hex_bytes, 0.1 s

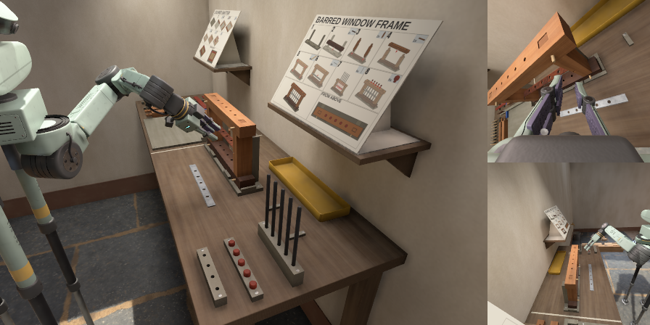R -105 375 903, 52 68 52, 5 58 -81, 22. Base. Camera 622, 0 48 88, 100 0 0

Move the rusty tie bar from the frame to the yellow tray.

79A7C68928C47FA877D07800800800
